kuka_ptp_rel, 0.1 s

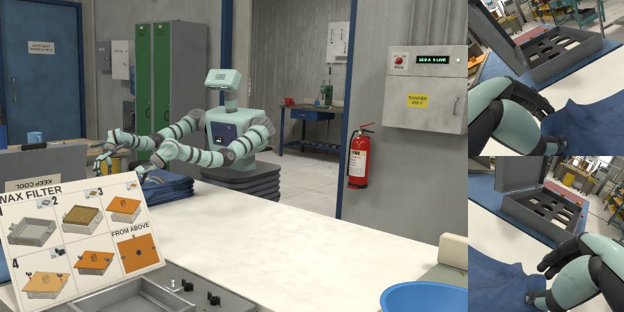R joints 79 17 -7 43 52 -69 38, 777 -103 904, 10 38 -92, 99 1 11, 26, tips 13 20 105, 18 59 105, 3 59 105. L joints 76 18 -5 47 51 -72 40, 774 121 903, 11 -37 -92, -99 -2 -11, 29, tips 13 -19 104, 18 -60 105, 3 -60 105. Torso joints 175. Base. Camera 1844 1622 1386, -73 -66 -19, -67 74 3

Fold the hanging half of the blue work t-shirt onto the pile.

R: PTP_REL {A1 0.13, A2 0.01, A3 -0.01, A4 -0.33, A5 -0.10, A6 0.68, A7 -0.45}
R: GRIP(31.2)
R: SET_thumb({thumb_x 0.0, thumb_y 3.6, thumb_z -0.1})
R: SET_index({index_x 0.0, index_y -4.2, index_z -0.1})
R: SET_middle({middle_x 0.0, middle_y -4.2, middle_z 0.0})
L: PTP_REL {A1 -0.65, A2 0.00, A3 -0.30, A4 1.17, A5 -0.66, A6 0.67, A7 -0.02}
L: GRIP(34.4)
L: SET_thumb({thumb_x 0.0, thumb_y -3.5, thumb_z 0.0})
L: SET_index({index_x 0.0, index_y 3.3, index_z 0.0})
L: SET_middle({middle_x 0.0, middle_y 3.1, middle_z 0.0})
